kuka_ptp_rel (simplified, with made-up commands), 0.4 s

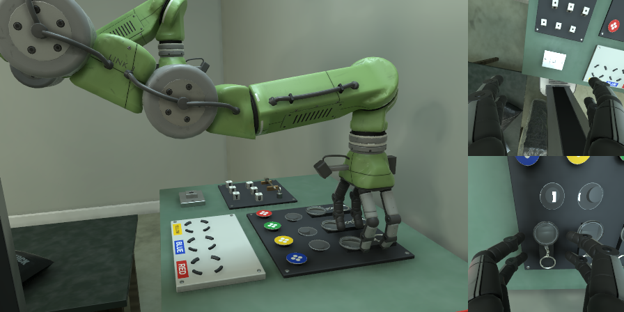R joints 6 4 43 49 139 120 53, 548 -247 24, 0 0 -100, 17 99 0, 63, tips 18 -40 147, 18 40 147, -18 40 147, -18 -40 147. L joints -10 -68 95 91 105 164 -154, 317 154 192, 0 0 -100, 0 -100 0, 126, tips 18 74 147, 18 -74 147, -18 -74 147, -18 74 147. Torso joints 774. Base. Camera 131 -707 319, 35 90 -25, 93 -37 -3

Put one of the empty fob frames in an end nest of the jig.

R: PTP_REL {A1 -0.02, A2 0.67, A3 -1.84, A4 -0.31, A5 1.25, A6 -2.24, A7 1.27}
R: GRIP(42.2)
R: SET_thumb({thumb_x 0.0, thumb_y 7.4, thumb_z -1.4})
R: SET_index({index_x 0.0, index_y -8.5, index_z -1.4})
R: SET_middle({middle_x 0.0, middle_y -8.5, middle_z -1.4})
R: SET_ring({ring_x 0.0, ring_y 8.5, ring_z -1.4})
